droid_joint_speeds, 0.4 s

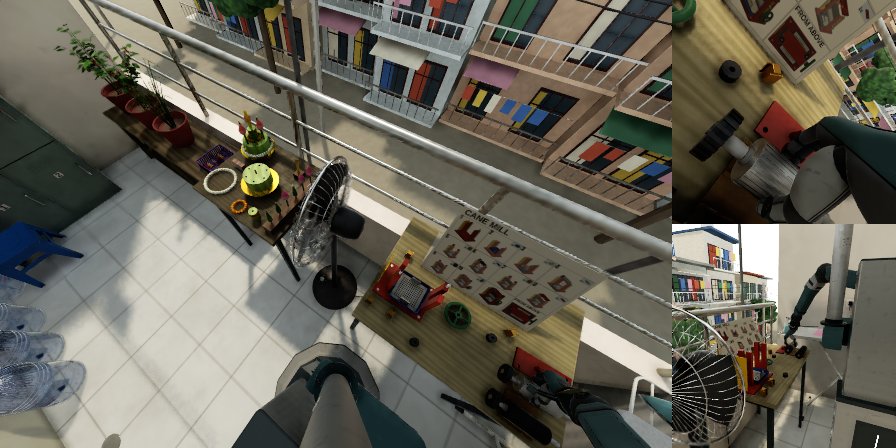R joints -51 67 77 15 -34, 456 479 51, 16 -34 -93, 18 93 -31, 45, tips 16 18 124, 22 76 125, 4 79 125. Torso joints 753. Base. Head 125 61. Camera -97 228 895, -28 40 -87, 82 57 0

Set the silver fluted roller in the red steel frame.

[-0.07, -0.51, 0.42, 0.06, 0.07, 0.69, 0.000, 0.000, 0.000, 0.000, 0.000, 0.000, 0.000, 0.000, 0.000, 0.000, 0.000, 0.000, 0.000, 0.00, 0.00]
